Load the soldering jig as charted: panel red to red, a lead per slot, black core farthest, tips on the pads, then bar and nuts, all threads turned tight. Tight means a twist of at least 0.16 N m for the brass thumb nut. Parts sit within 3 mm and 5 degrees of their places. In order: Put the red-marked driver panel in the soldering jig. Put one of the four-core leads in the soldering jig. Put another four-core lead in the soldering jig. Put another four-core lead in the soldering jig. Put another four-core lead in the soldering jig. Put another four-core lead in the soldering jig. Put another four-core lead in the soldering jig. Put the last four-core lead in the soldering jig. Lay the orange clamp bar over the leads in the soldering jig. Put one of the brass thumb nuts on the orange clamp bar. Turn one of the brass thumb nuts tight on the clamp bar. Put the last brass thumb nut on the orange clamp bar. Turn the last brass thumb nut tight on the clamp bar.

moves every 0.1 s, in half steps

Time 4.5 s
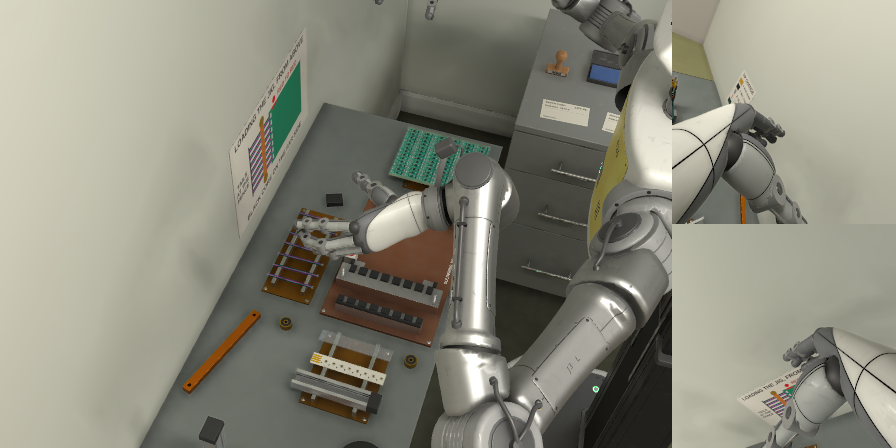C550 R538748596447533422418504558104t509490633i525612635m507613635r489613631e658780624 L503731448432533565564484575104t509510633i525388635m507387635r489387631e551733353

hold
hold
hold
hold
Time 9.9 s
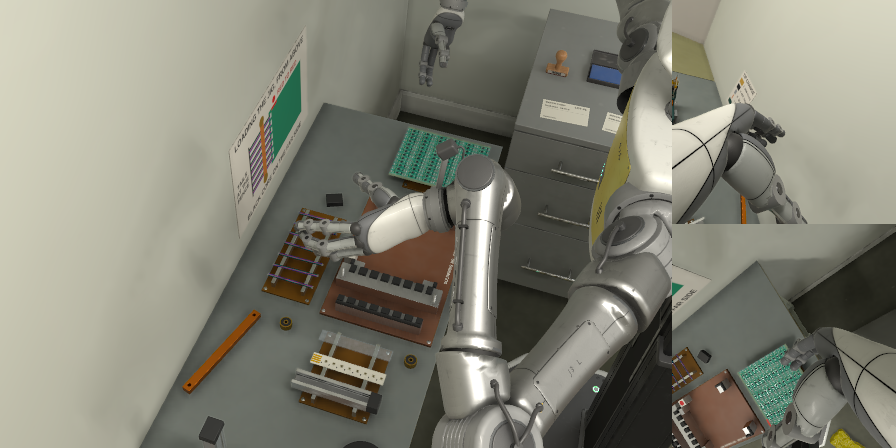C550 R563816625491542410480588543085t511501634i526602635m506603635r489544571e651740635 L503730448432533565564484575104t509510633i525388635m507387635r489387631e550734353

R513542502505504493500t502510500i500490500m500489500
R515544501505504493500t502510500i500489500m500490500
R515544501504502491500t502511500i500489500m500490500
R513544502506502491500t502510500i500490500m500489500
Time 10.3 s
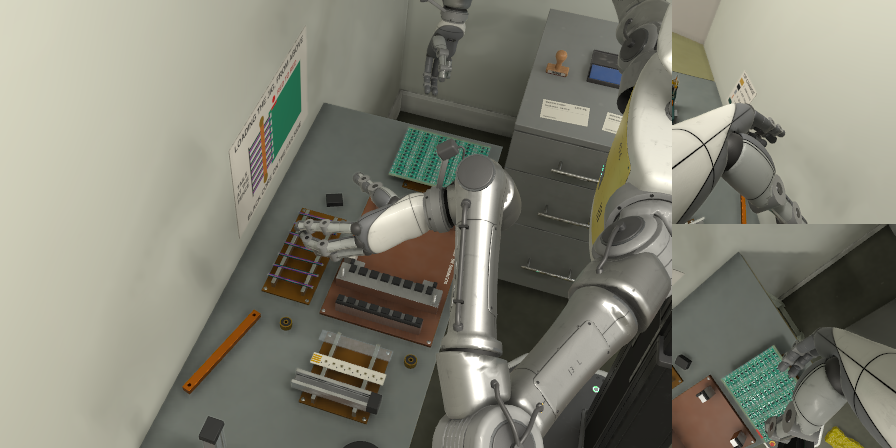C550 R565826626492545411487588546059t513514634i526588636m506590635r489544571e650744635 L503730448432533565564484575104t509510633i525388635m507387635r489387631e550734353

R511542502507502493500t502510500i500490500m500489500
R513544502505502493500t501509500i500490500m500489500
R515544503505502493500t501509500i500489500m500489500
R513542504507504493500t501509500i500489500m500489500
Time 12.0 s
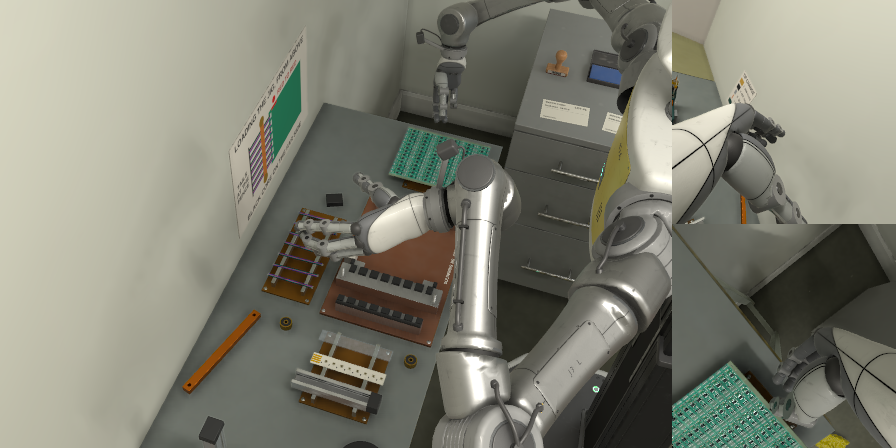C550 R572854628495555416503584555016t516534634i526567636m506566635r489544571e644757633 L503730448432533565564484575104t509510633i525388635m507387635r489387631e550734353

R499518484
R498520478
R497518474e487508496
R499510472
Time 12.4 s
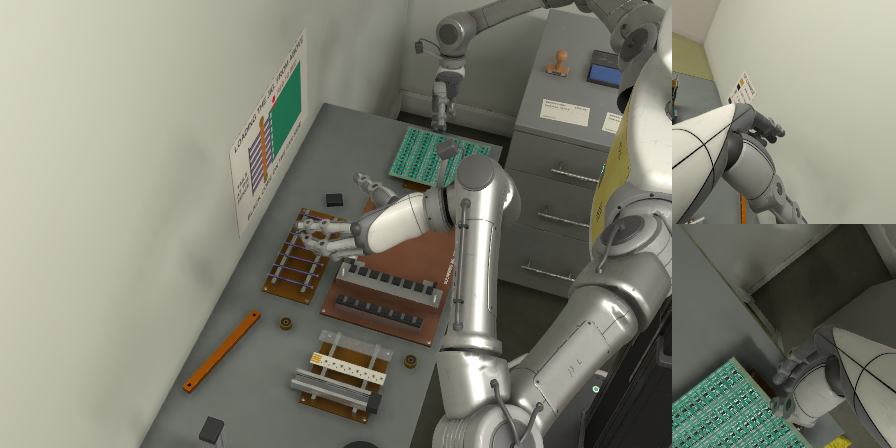C550 R571858624495554416503584554016t516534634i526567636m506566635r489544571e643759633 L503730448432533565564484575104t509510633i525388635m507387635r489387631e550733353

R499502472
R501498473
R501496475
R501498475
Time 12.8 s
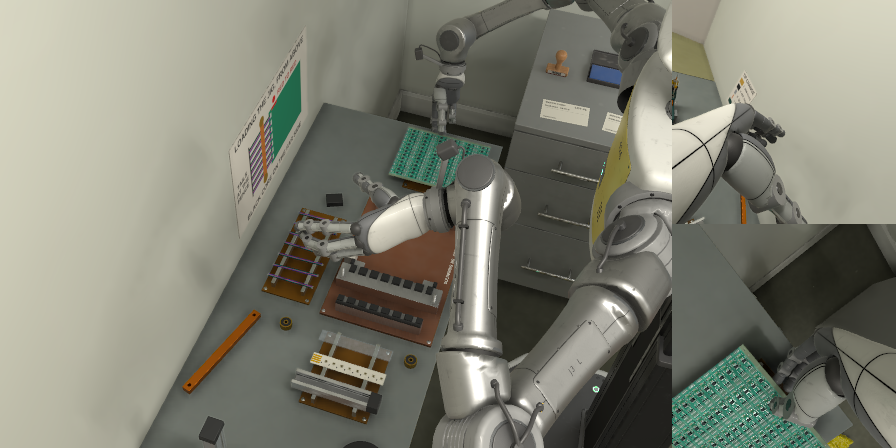C550 R571858619495555416503584555016t516534634i526567636m506566635r489544571e643758633 L503731448432533565564484575104t509510633i525388635m507387635r489387631e550733353

R500498480
R499498486
R501498494
hold
hold
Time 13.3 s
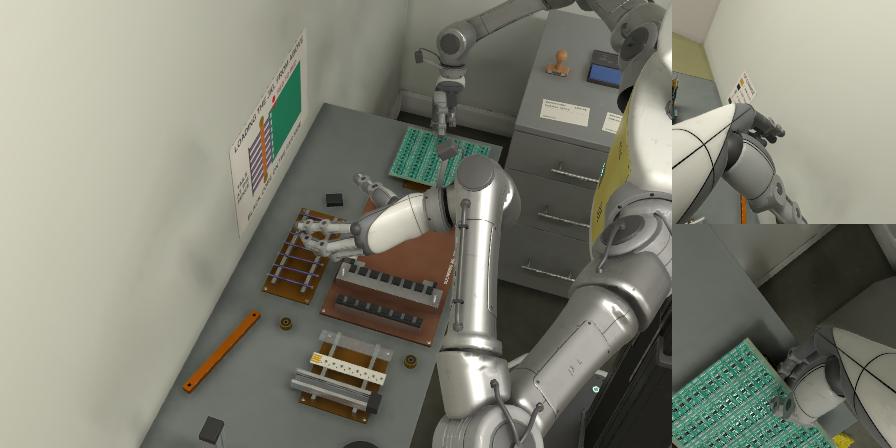C550 R571859616495555416503584555016t516534634i526567636m506566635r489544571e643758633 L503730448432533565564484575104t509510633i525388635m507387635r489387631e550733353

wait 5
Rt500503500i500496500m500496500
Rt501504500i500494500m500495500
Ri500494500m500495500
Rt501504501i500494500m500494500
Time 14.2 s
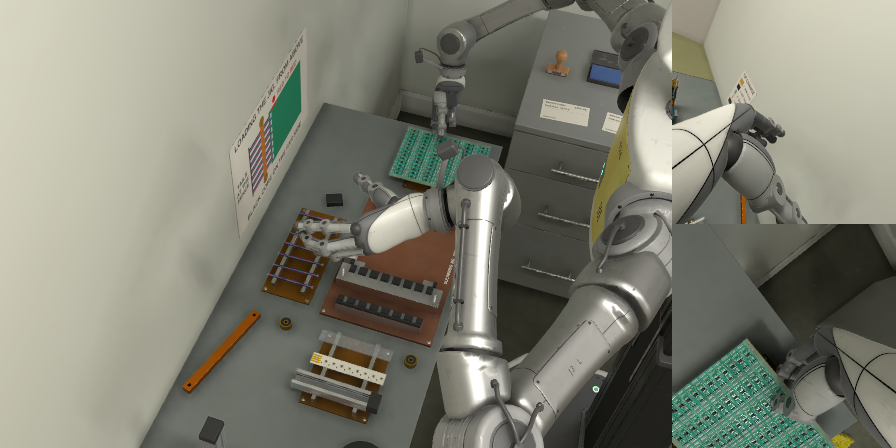C550 R571859616495555416503584555009t516537634i526563636m506563636r489544571e643758633 L503731448432533565564484575104t509510633i525388635m507387635r489387631e550733353

R502498500i500495500m500494500
Rt501504500i500499499m500494499
Rt501505498i499496498m500498498
Rt501513495i498493497m500495497r500500498
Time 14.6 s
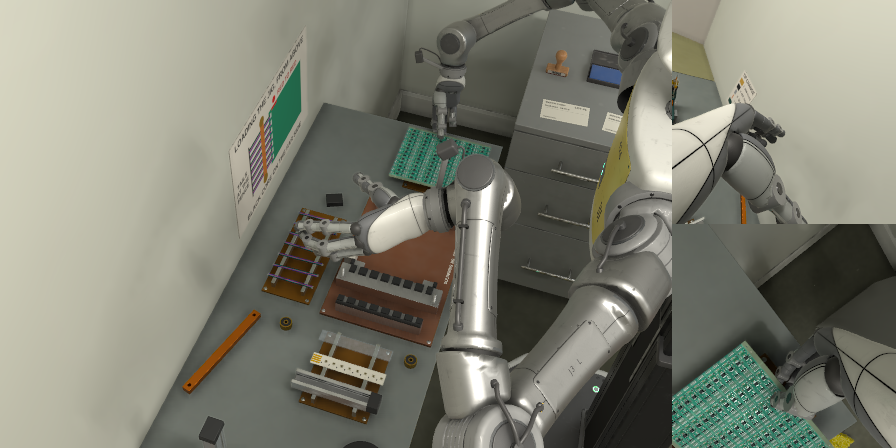C550 R571859617495555416503584554002t517540635i526559635m507558636r489544571e643758633 L503730448432533565564484575104t509510633i525388635m507387635r489387631e550733353

Rt502520492i498489496m499492495r500500497
Rt502521492i497489496m499490495r500500497
R500496498494498501500t501518493i497489496r500500497
R500490500486498501500t501517493m500490495r500500497
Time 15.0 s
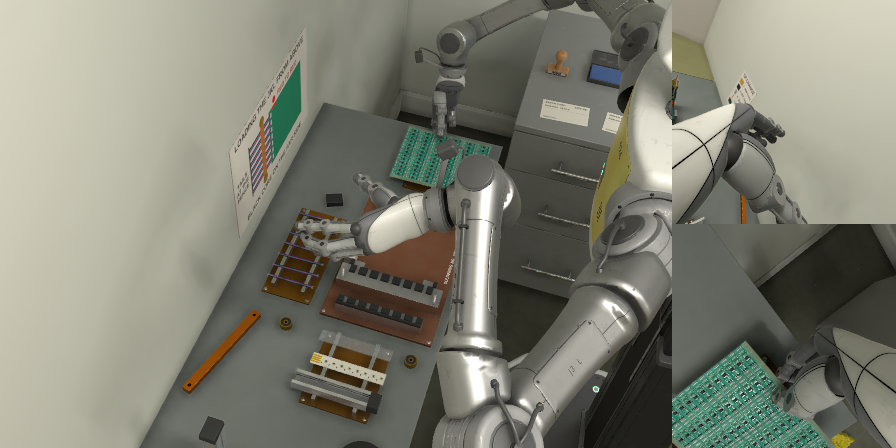C550 R571858616495553415503585553000t517544633i525557635m506557635r489544568e643759633 L503730448432533565564484575104t509510633i525388635m507387635r489387631e550733353

R502482502478500500500t501514495i498491497m500492496r500500497
R502474502470500502500t500514495r500500497
R502466502464500503500t500515494r500501497
R502462500462500501500t500516494r500501497
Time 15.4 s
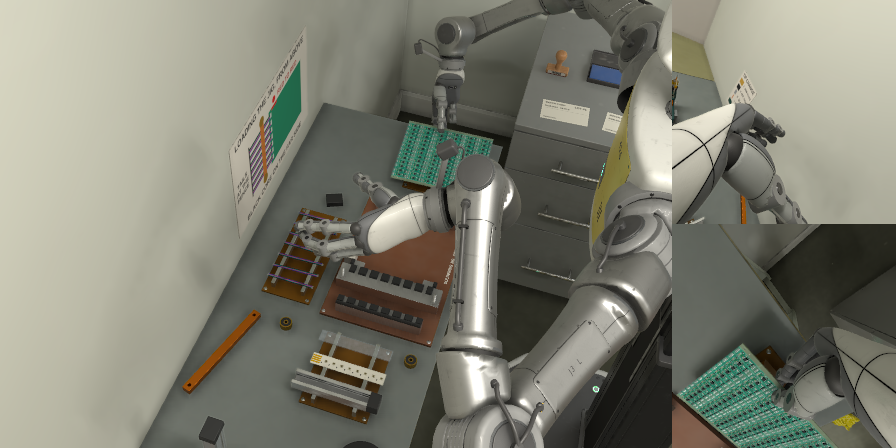C550 R571853617495535406502594534000t517543633i524556635m507556635r489544564e643763631 L503730448432533565564484575104t509510633i525388635m507387635r489387631e550733353

R502458500462500501500t500518493i499491496m499492496r500501497
R502460498462500501500t500518493r500501498
R502462500466500503500t500519492i498490496
R502470500472500503500t500519492i498491497r500501499
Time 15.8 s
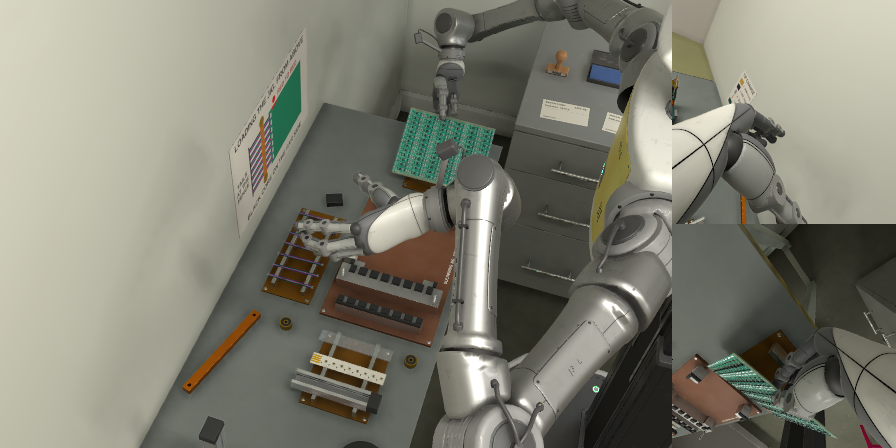C550 R571844617494509401501600509000t517542634i525556635m506555634r489546561e640769629 L503731448432533565564484575104t509510633i525388635m507387635r489387631e550733353

R502478500480500502500t500520492i498492497
Rt500520492
Rt500520492
Rt500520492
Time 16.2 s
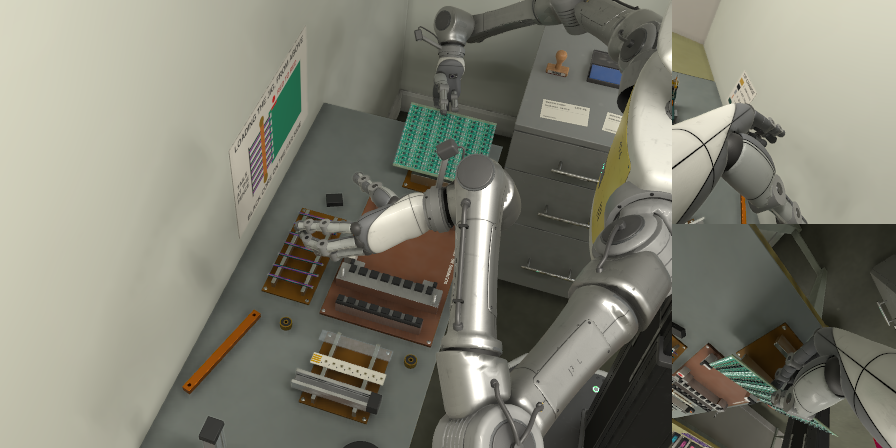C550 R571841617494500400500600500000t517542634i525555635m506555634r489546560e639771628 L503730448432533565564484575104t509510633i525388635m507387635r489387631e550733353

Rt500520492
R502498487498506500500t500520492
R502500469498516500500t500520492
R505502450498526500500t500520492
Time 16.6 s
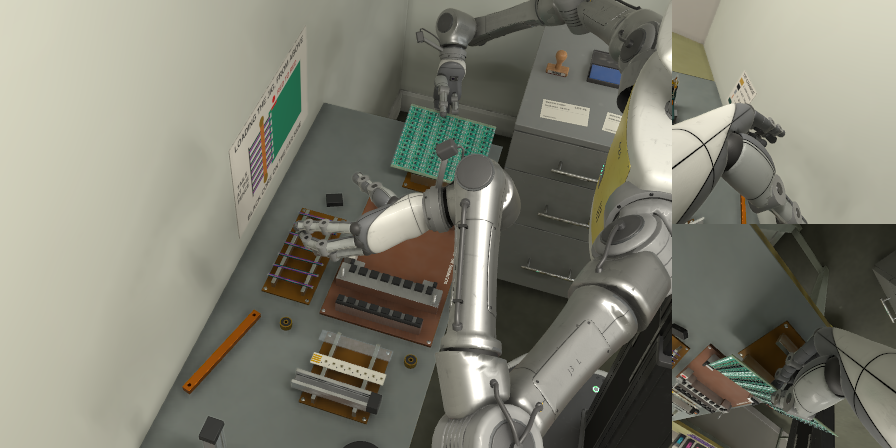C550 R570841614490500401500600500000t517542634i525555635m506555634r489546560e643771629 L503731448432533565564484575104t509510633i525388635m507387635r489387631e550733353

R506502436498534502500t500520492
R505502430496538503500t499520492
R504502426496540501500t499520492e573486500
R502502424496542501500t499520492m500493497
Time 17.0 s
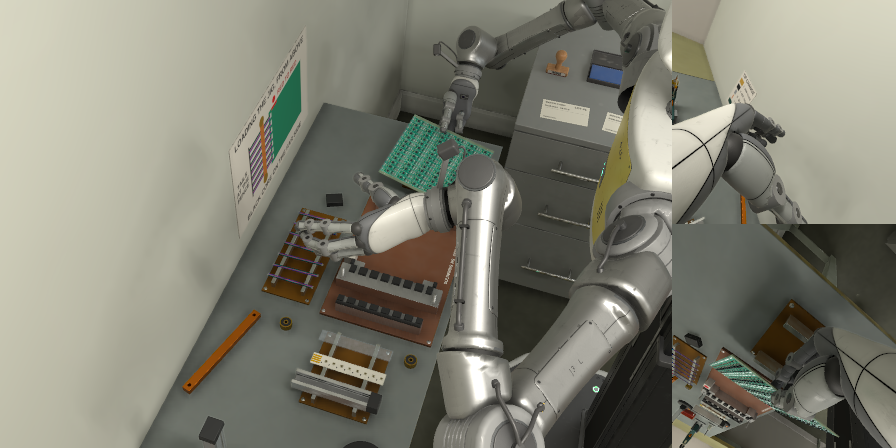C550 R570842603468498405499600498000t517542634i525555635m506555634r489546560e658768630 L503730448432533565564484575104t509510633i525388635m507387635r489387631e550733353

R502502424496542501500t499520492
R504502424496542501500t499520492
R504502424496542503500t499520492
R504502424496542503500t499520492
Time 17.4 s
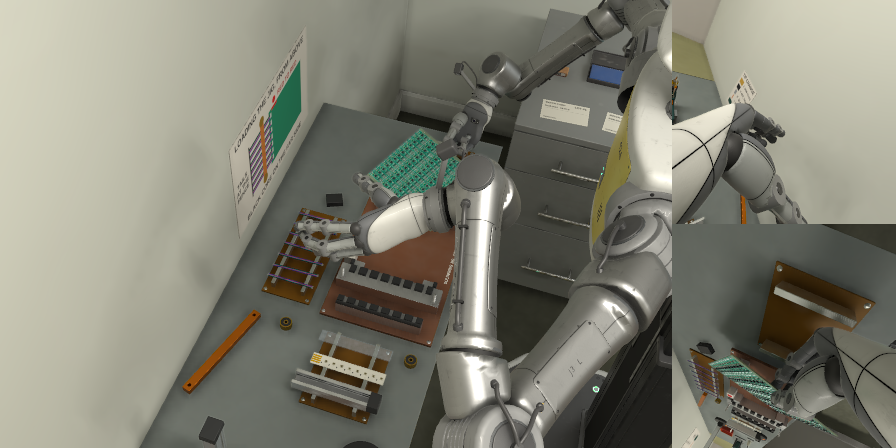C550 R569843586439496421497600497000t517542634i525555635m506555635r489546560e672769627 L503731448432533565564484575104t509510633i525388635m507387635r489387631e550733353

R501504422496542503500t499520492
R501504422496540503500t498520492
R501504420496540501500t498520492
R499502421496542501500t498520492
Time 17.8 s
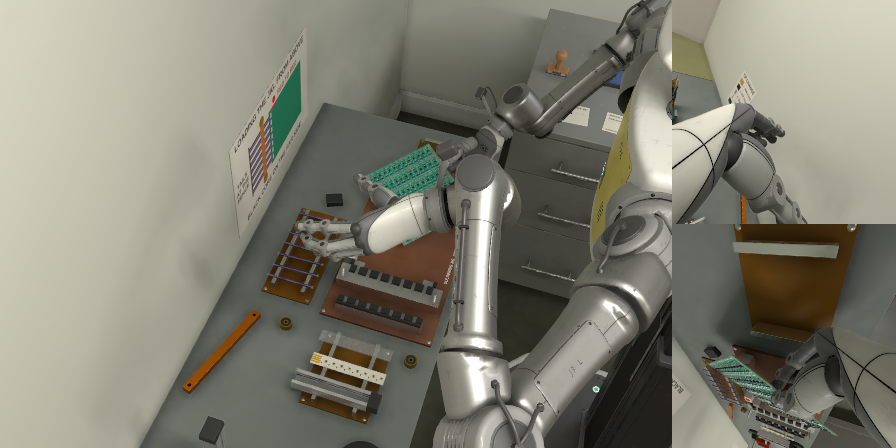C550 R568844573422494438495600496000t517542634i525555635m506555635r489546560e682778620 L503731448432533565564484575104t509510633i525388635m507387635r489387631e550733353

R499502423496540503500t498520492
R501502422496540503500t498520492
R501504420496540503500t498521492e530592413
R499504421496540501500t498521492e529598397
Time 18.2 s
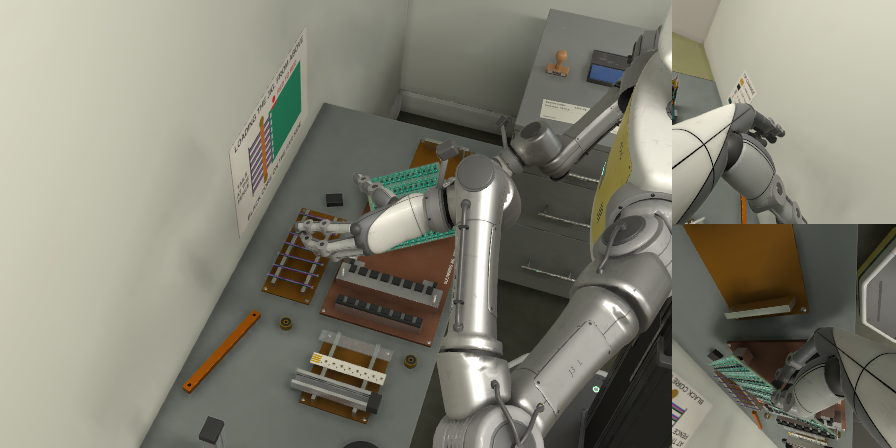C550 R567845556406492467493600495000t517542634i525555635m506555635r489546560e688794606 L503730448432533565564484575104t509510633i525388635m507387635r489387631e550733353

R497502421496540501500t498521492e523600379
R499502421496540503500t498520491e518594364
R497502421496540503500t498520491e515586348
R496502429498536502500t497520491
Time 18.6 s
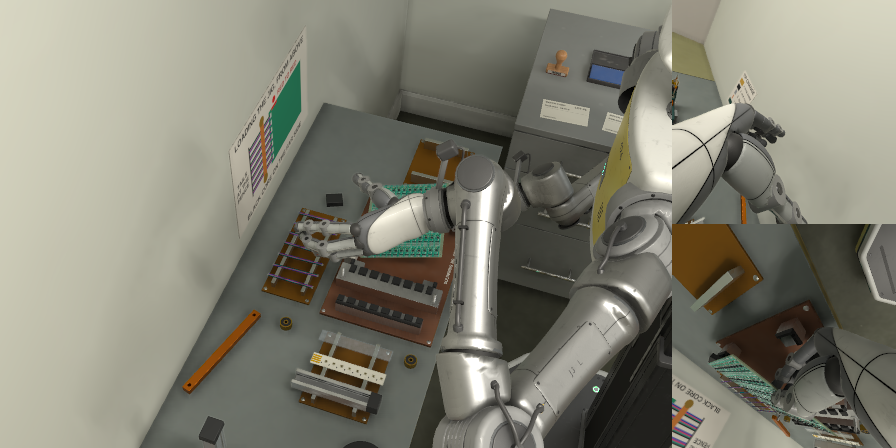C550 R566846543401491492491599495000t517542634i525555635m506556635r489546560e693814579 L503731447432533565564484575104t509510633i525388635m507387635r489387631e550733354

R499502441498530500500t497520492i498493497
R499502462498520500500t497520492
R501500484498510502500t497521492
Rt497520492
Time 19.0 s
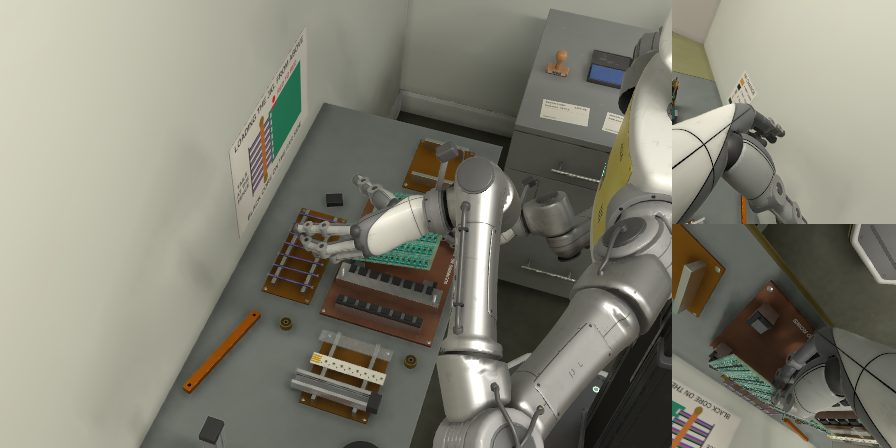C550 R565847533401491511490599496000t517542634i525556635m506555635r489546560e693821560 L503731447432533565564483575104t509510633i525388635m507387635r489387631e550733354

Rt497520492
Rt497520491
Rt497520491
Rt497520491
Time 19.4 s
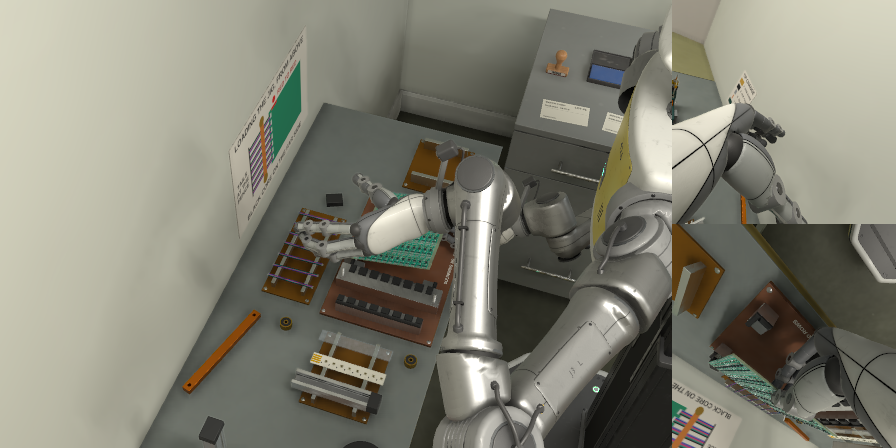C550 R565847533401490512490599496000t517542634i525556635m506555635r489546560e693820560 L503731447432533565564484575104t509510633i525388635m507387635r489387631e550733353

R502500502t496520492
Rt496520492m500494497
Rt496520492
Rt496520492
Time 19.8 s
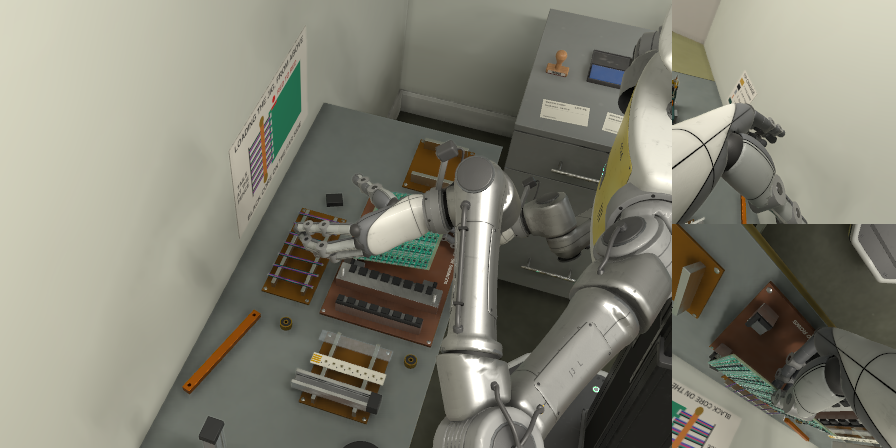C550 R565847533401490511490599496000t517542634i525555635m507556635r489546560e693820560 L503731447432533565564484575104t509510633i525388635m507387635r489387631e550733353

R502498502t496520492
R502500502t496520492
R506508501500496502500t496520492
R511518502502494502500t496520492
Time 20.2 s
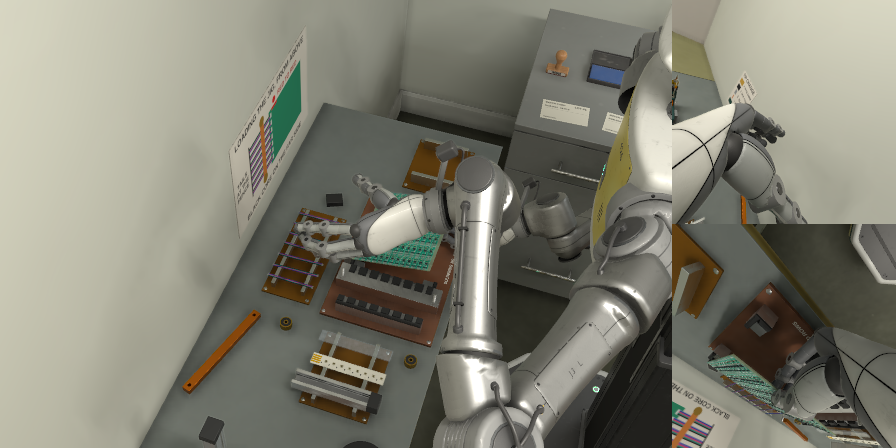C550 R566848533401490510489599496000t517542634i525555635m507556635r489546560e694820560 L503731447432533565564484575104t509510633i525388635m507387635r489387631e550733353

R511520502502494500500t496520492
R504516501499498496500t496520492
R500510502499498486500t495521492
R500508502499500476500t495520492
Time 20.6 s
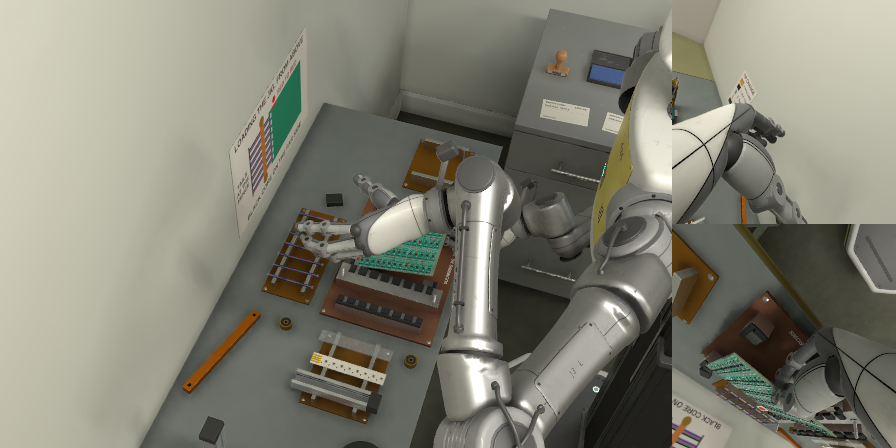C550 R566852533400497508497600496000t517543634i525556635m507556635r489546560e693820563 L503731447432533565564484575104t509510633i525388635m507387635r489387631e550733353

R502506502500500467500t495520492
R502506500499500464500t495520492
R500506500501498461500t495520492
R500506500500498459500t495519492
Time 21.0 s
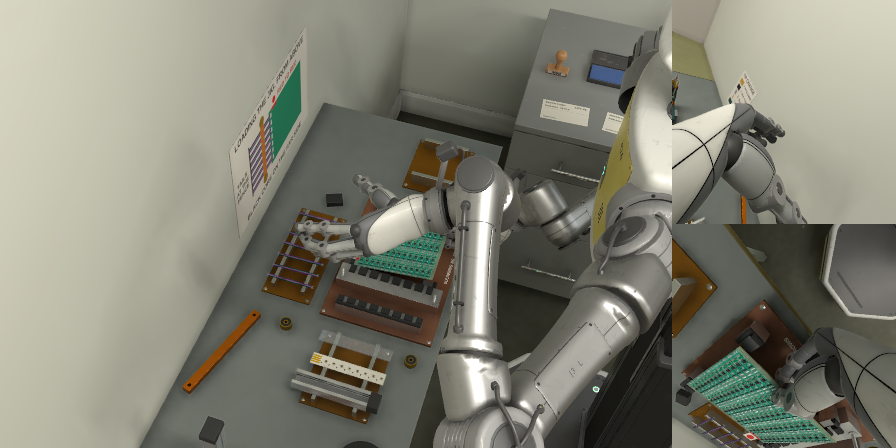C550 R567855533403523507522597496000t517544634i525556635m507556635r489546560e684822569 L503731447432533565564484575104t509510633i525388635m507387635r489387631e550733353

R500506502500498459500t494519492m499493496
R500506500499500462500t494518492m499492496e437520492
R498506500499500465500t494518492
R498506500501500471500t494517493
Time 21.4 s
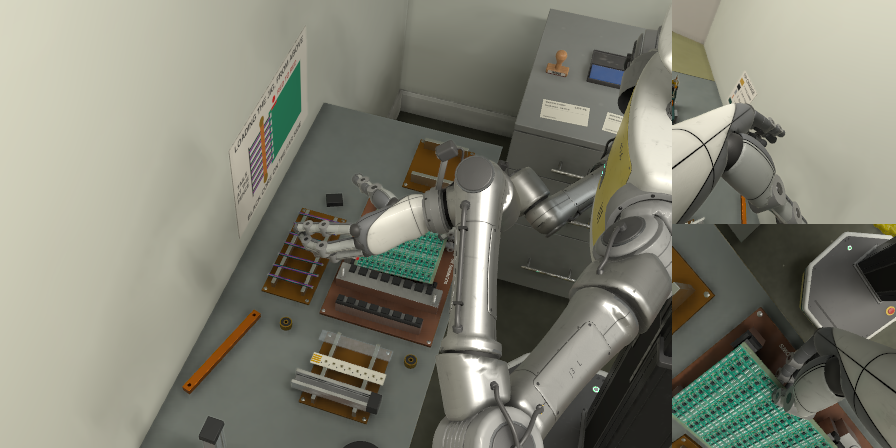C550 R567857533412547506546589497000t518545633i525557636m506557635r489546560e672825569 L503731447432533565564484575104t509510633i525388635m507387635r489387631e550733354

R500508500500500480500t494517493
R500508502499500486500t493517493
R500504502500500492500t493517493m500490495
Rt493516493i498490496
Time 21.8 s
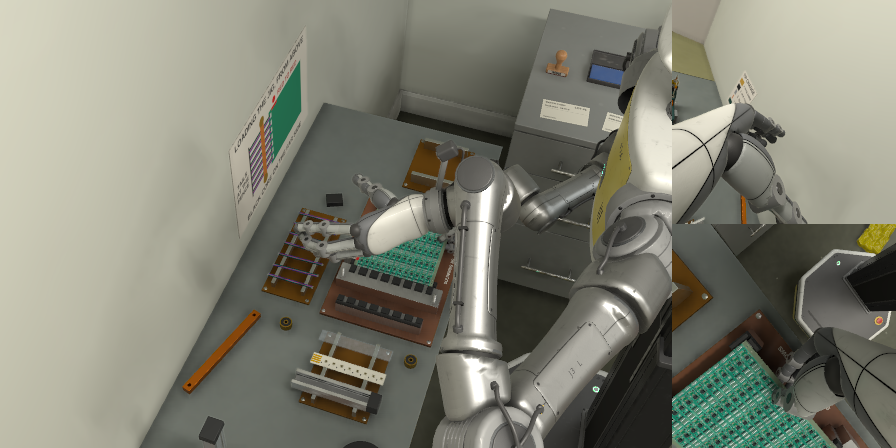C550 R567859533416554506554584497000t518545633i526558636m507557636r489546560e667827568 L503731447432533565564484575104t509510633i525388635m507387635r489387631e550733353

Rt493516493
R502500502500502498500t493516493
Rt493516493
Rt493516493
Rt494512495i498493497m499493496
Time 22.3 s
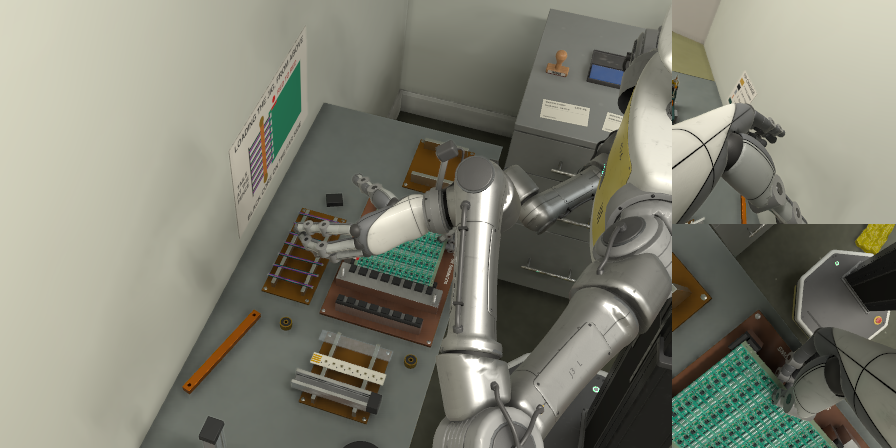C550 R567859533416554506554584496000t518544633i526558636m508557636r489546560e666827568 L503731447432533565564484575104t509510633i525388635m507387635r489387631e550733353

Rt498504499i499498499m499498499
Rt500500501i500501500m500501500
Rt500499500
Ri500500499
Rt500499499i500500499m500500499
Rt499497500i500502500m500503499
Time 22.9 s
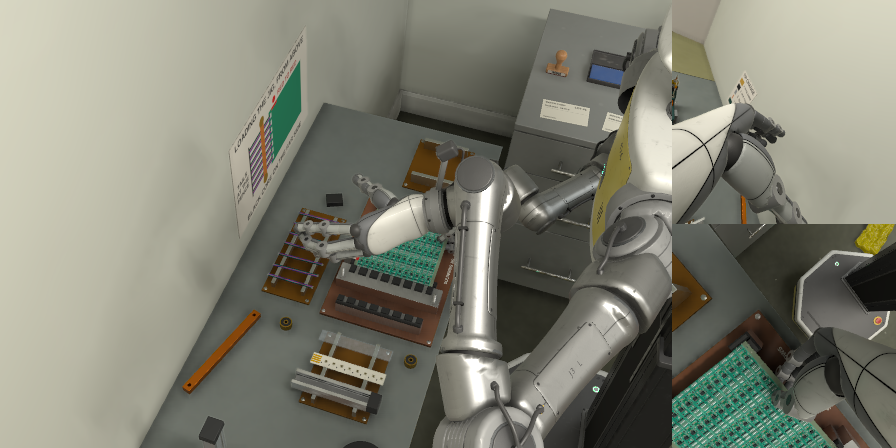C550 R567859533416555506555584496001t517543633i526560636m508559636r489546560e666827568 L503731447432533565564484575104t509510633i525388635m507387635r489387631e550733353

Rt499493500i500506500m500506499r500499503
Rt499492501i499506500m499507499r500498506
Rt499495501i499504500m499504500r500497507
Rt500499501i499500500m499501500r500499506
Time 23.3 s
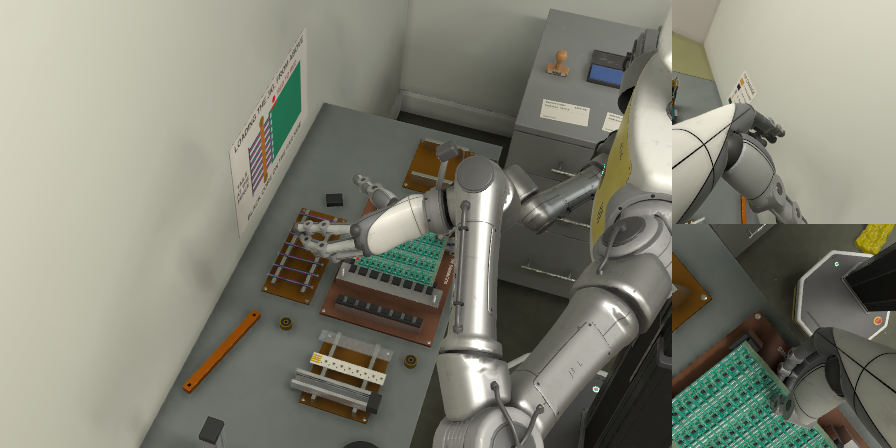C550 R567859533417555506555584496015t516535634i525566635m507566635r489544566e666827568 L503731447432533565564484575104t509510633i525388635m507387635r489387631e550733353

Rt500501501i500499500m500500501r500500505
Rr500500503
Rr500500502
Ri500499500
hold
Rm500499500 Li499500500m500507500r500502500
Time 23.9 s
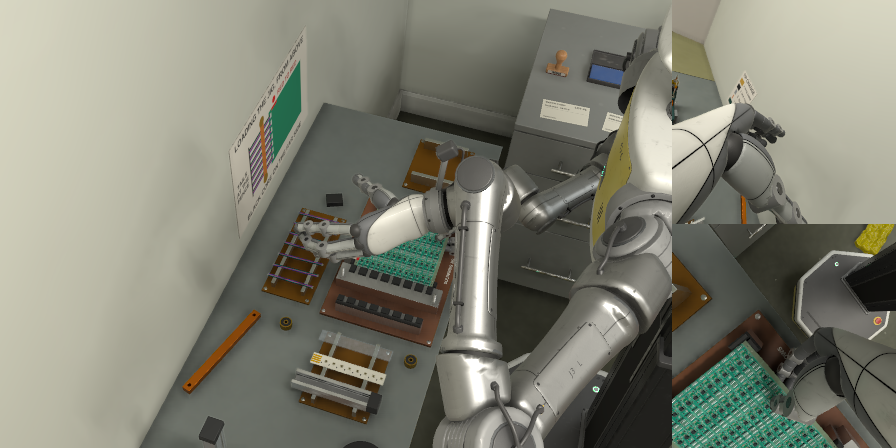C550 R567859533417555506555584496013t516536634i525565635m507565635r489544571e666827568 L503731447432533565564484575104t509510633i525388635m507387635r489387631e550733353

Li496500500m499528494r499521500
Li493500500m499554474r499555485
Li493500500m500554451r500562458
Lm501532458r501542444
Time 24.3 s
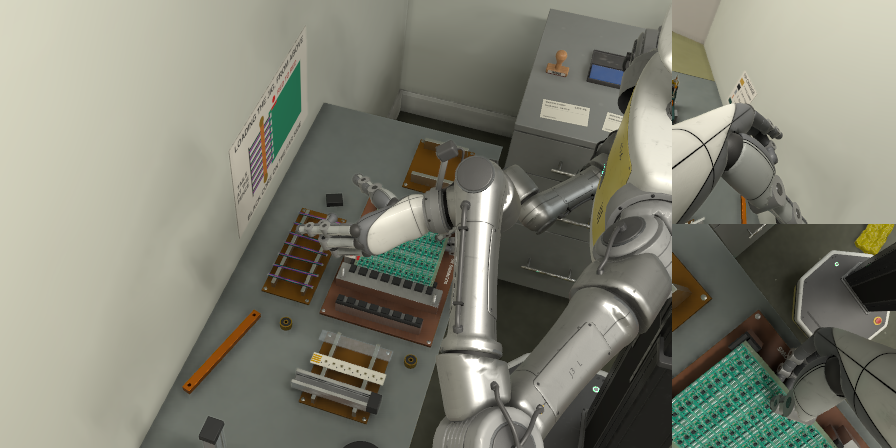C550 R567859533417555506555584496012t516536634i525565635m507564635r489544571e666827568 L503731447432533565564484575078t509510633i518388635m505443608r488443614e550733353

Lm501510474r502514459
Lm501501491
Lm500500495r501500494
Lr500500498
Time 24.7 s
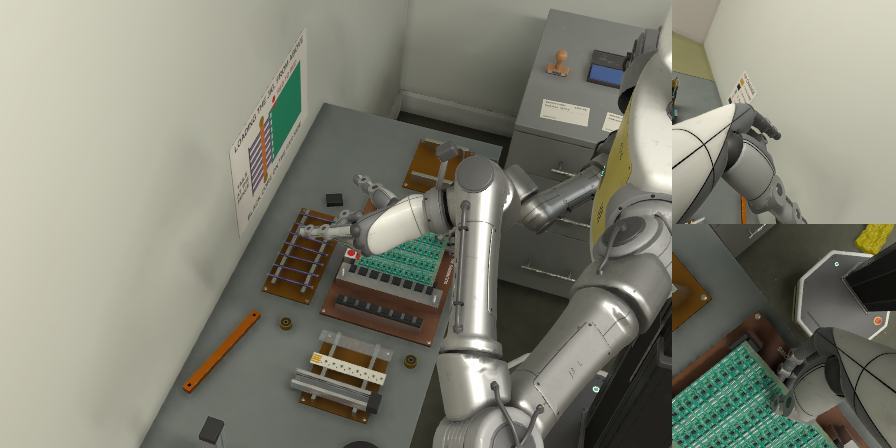C550 R567859533417555506555584496012t516536634i525565635m507564635r489544571e666827568 L503731447432533565564484575074t509510633i517388634m507452581r490457572e550733353

hold
hold
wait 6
R516500501 L501508506504504491500t501496501i500507502
R531498500 L498518511509510482500t501493501i500511502
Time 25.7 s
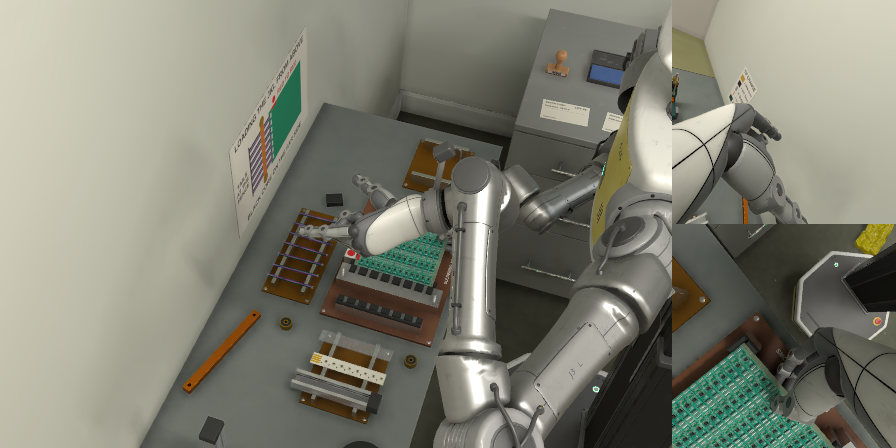C550 R569859533417555506555584496012t516536634i525565635m507564635r489544571e667827568 L503732448434534567565479574069t509508634i517392635m506453580r489457572e551734353

R540496498e537492501 L497528515511514473500t502490501i500512501
R540486498498498500500e535492501 L495532515514516469500t502490500i500511500
R527456503496496499500e514494508 L493534518516516466500t502491500i500509500
R508426511493494497500e486500513 L491536518514516469500t502491500i500510500
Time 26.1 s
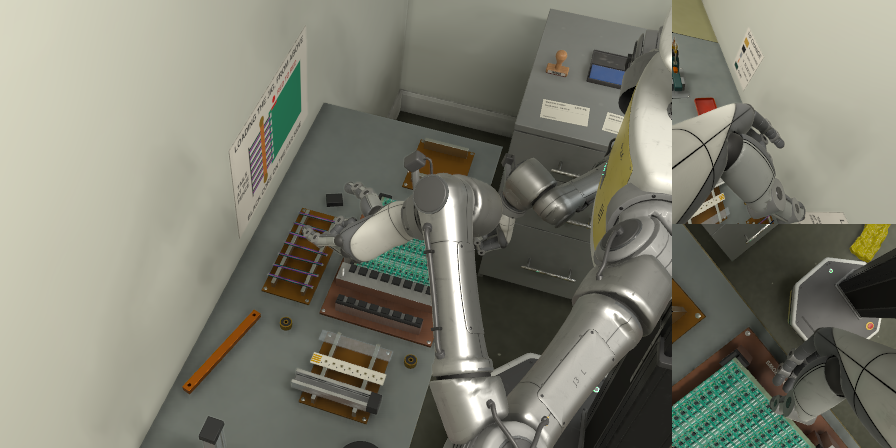C550 R575853533417555504555583496012t516536634i525565635m507564635r489544571e673825569 L502739451451540577565458563049t511495634i517407636m506453580r489457572e553739351

R491424526487500494500e470502514 L493532516513514473500t502491500i500510500
R484438542482508493500e468504512 L494528513511512475500t502490500i500510500
R477446551482510493500m500501500e480524439 L496524513510510478500t502491500i500510500
R473454570480512492500e472536389 L497528515511510475500t502491500i500510500
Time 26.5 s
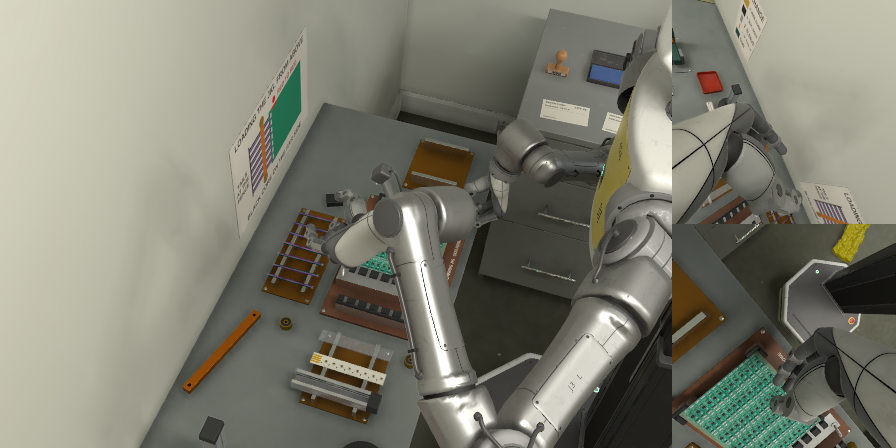C550 R572841540419559500558580485012t516536634i525565635m507564635r489544571e668827567 L501745454463541584562443555033t513485634i517418636m506453580r489457572e553745352

R471464589477516488500e452522442 L497534515517512470500t501492500i499510500
R465468603475516489500e438494547 L493538518518514466500t501492500i499511500
R458466608475516489500e441472613 L490540522516514466500t501492500i500507499
R459466612475516489500e451454636 L492540524516512466500t502490500i501506499
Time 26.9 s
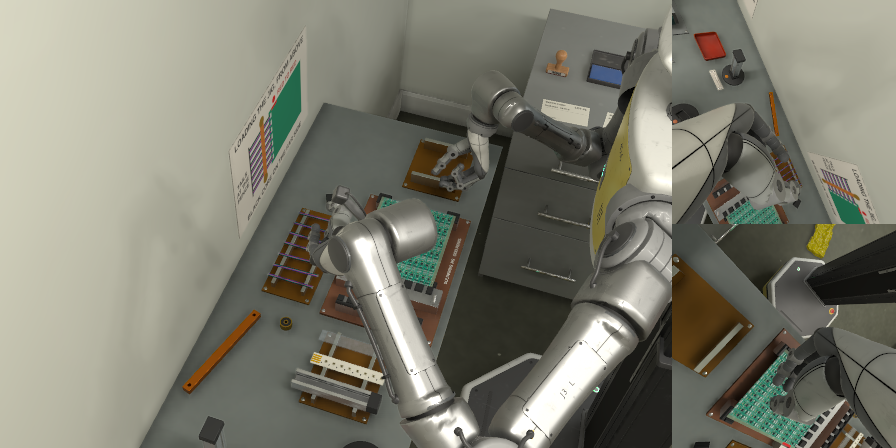C550 R563834562425566497562569463013t516536635i525565635m507565635r489544571e658827570 L499754459483537591548422540015t515473634i516431635m507453580r489457572e552754354

R462466607476516490500e462440638 L494538522518510466500t500498500i501505499
R463464605476514490500e471428634 L495540517518508466500t500488497i502516496m500500498r500500498
R463464603476514490500e476416629 L495540517518508466500t500499500i499500500m500500501r500500499
R461466605474514491500e481404620 L495542517518508466500t500497500i499496501m500500501r500500501
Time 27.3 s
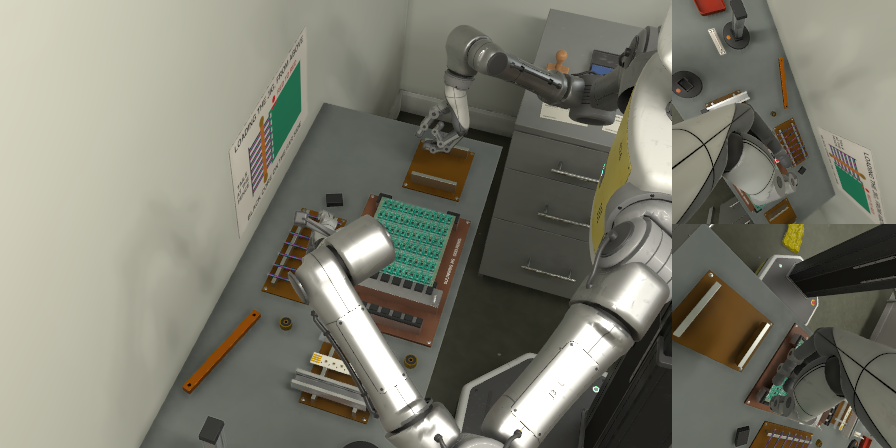C550 R555827584430571493562556445013t516536635i525565635m507565635r489544571e652813598 L498762463497527596529408526004t516466633i517439634m507453580r489457570e551764359

R461468605473514489500e481396610 L496544519518506466500t500497499i500499500m500500501r500500501
R462466607473516489500e474404589 L496542519517504464500t501483495i503516494m500500496r500499497
R462466607476516490500e460428559 L496540519517502464500t500500501i500497501m500501500r499500500
R463470601476514490500e456432547 L496542519517500464500t499499500i499499500m500501500r500501500
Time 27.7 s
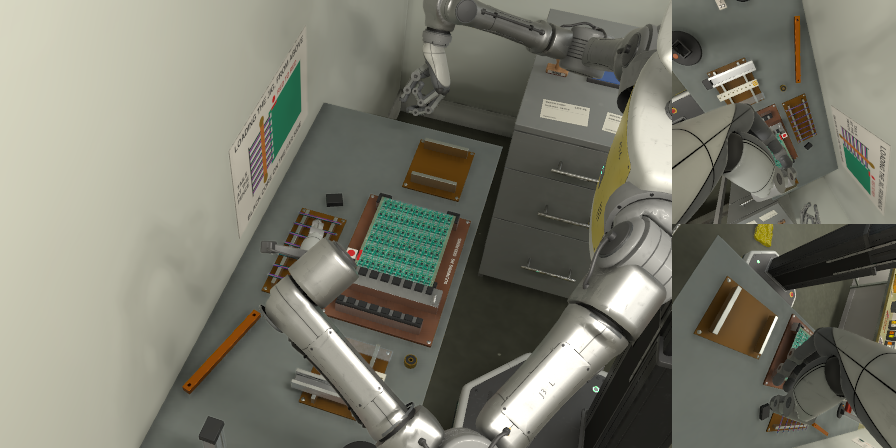C550 R547820606434574487559539429013t516536635i525565635m507565635r489544571e646794616 L497771467505514599504401514000t517460633i518440634m507453579r489456570e550774365

R465472592478512492500e452438538 L495542517518500466500t499507502i498490503m500500502r500501502
R475476572484510493500 L497540517518498466500t499504501
R485482548489508496500 L500540518517496464500
R492490524 L500542518515494464500
